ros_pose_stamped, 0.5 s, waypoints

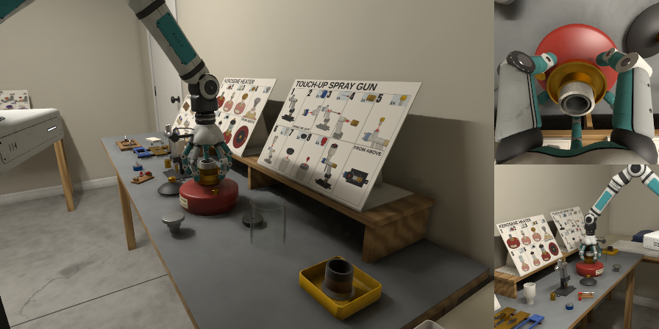R 535 232 110, 0 0 -100, 62 78 0, 102, tips 0 -60 146, 57 -18 147, 35 47 146, -35 48 146, -56 -19 147. Camera 454 -646 402, 22 93 -30, 97 -23 -1
pose: {position: {x: 0.5347, y: 0.2318, z: 0.1098}, orientation: {x: -0.330, y: -0.944, z: 0.002, w: 0.000}}
gripper: {position: 0.1024}
thumb: {thumb_x: 0.0000, thumb_y: -0.0599, thumb_z: 0.1464}
index: {index_x: 0.0566, index_y: -0.0182, index_z: 0.1466}
middle: {middle_x: 0.0347, middle_y: 0.0475, middle_z: 0.1463}
ring: {ring_x: -0.0346, ring_y: 0.0477, ring_z: 0.1463}
little: {little_x: -0.0565, little_y: -0.0188, little_z: 0.1466}

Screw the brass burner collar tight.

pose: {position: {x: 0.5348, y: 0.2321, z: 0.1094}, orientation: {x: -0.171, y: -0.985, z: 0.003, w: 0.001}}
gripper: {position: 0.0798}
thumb: {thumb_x: 0.0000, thumb_y: -0.0531, thumb_z: 0.1464}
index: {index_x: 0.0491, index_y: -0.0161, index_z: 0.1466}
middle: {middle_x: 0.0314, middle_y: 0.0424, middle_z: 0.1464}
ring: {ring_x: -0.0306, ring_y: 0.0429, ring_z: 0.1463}
little: {little_x: -0.0490, little_y: -0.0158, little_z: 0.1466}
